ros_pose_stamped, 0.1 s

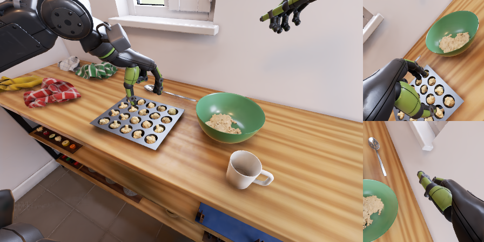R 622 -136 334, 0 -1 -100, 87 49 -1, 0, tips 64 96 80, 23 81 105, 5 84 111, -13 78 105, -32 69 91. L 418 209 214, -1 1 -100, -90 44 1, 66, tips 15 -6 124, 24 -87 126, 7 -87 126, -10 -40 66, -21 -39 59. Base. Head 15 42. Camera 103 23 437, 72 19 -67, 26 -97 0
right_pose: {position: {x: 0.6222, y: -0.1362, z: 0.3342}, orientation: {x: -0.503, y: -0.864, z: 0.004, w: 0.000}}
right_gripper: {position: 0.0000}
right_thumb: {thumb_x: 0.0643, thumb_y: 0.0960, thumb_z: 0.0799}
right_index: {index_x: 0.0229, index_y: 0.0807, index_z: 0.1052}
right_middle: {middle_x: 0.0051, middle_y: 0.0842, middle_z: 0.1107}
right_ring: {ring_x: -0.0130, ring_y: 0.0784, ring_z: 0.1053}
right_little: {little_x: -0.0319, little_y: 0.0689, little_z: 0.0908}
left_pose: {position: {x: 0.4178, y: 0.2086, z: 0.2138}, orientation: {x: 0.531, y: -0.848, z: -0.005, w: 0.001}}
left_gripper: {position: 0.0655}
left_thumb: {thumb_x: 0.0146, thumb_y: -0.0063, thumb_z: 0.1243}
left_index: {index_x: 0.0236, index_y: -0.0868, index_z: 0.1256}
left_middle: {middle_x: 0.0066, middle_y: -0.0868, middle_z: 0.1256}
left_ring: {ring_x: -0.0100, ring_y: -0.0401, ring_z: 0.0660}
left_little: {little_x: -0.0214, little_y: -0.0387, little_z: 0.0593}
base: {forward: 0.0000, left: 0.0000, turn_left: 0.000}
head: {pan: 0.261, tilt: 0.734}

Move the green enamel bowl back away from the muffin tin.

right_pose: {position: {x: 0.6220, y: -0.1362, z: 0.3345}, orientation: {x: -0.503, y: -0.864, z: 0.004, w: 0.000}}
right_thumb: {thumb_x: 0.0643, thumb_y: 0.0952, thumb_z: 0.0793}
right_index: {index_x: 0.0229, index_y: 0.0808, index_z: 0.1052}
right_middle: {middle_x: 0.0051, middle_y: 0.0844, middle_z: 0.1108}
right_ring: {ring_x: -0.0130, ring_y: 0.0786, ring_z: 0.1053}
right_little: {little_x: -0.0319, little_y: 0.0690, little_z: 0.0909}
left_pose: {position: {x: 0.4173, y: 0.2079, z: 0.2136}, orientation: {x: 0.531, y: -0.847, z: -0.005, w: 0.003}}
left_gripper: {position: 0.0670}
left_thumb: {thumb_x: 0.0146, thumb_y: -0.0044, thumb_z: 0.1248}
left_index: {index_x: 0.0231, index_y: -0.0903, index_z: 0.1261}
left_middle: {middle_x: 0.0061, middle_y: -0.0884, middle_z: 0.1256}
left_ring: {ring_x: -0.0100, ring_y: -0.0396, ring_z: 0.0684}
left_little: {little_x: -0.0213, little_y: -0.0387, little_z: 0.0599}
base: {forward: 0.0001, left: 0.0002, turn_left: 0.000}
head: {pan: 0.259, tilt: 0.734}
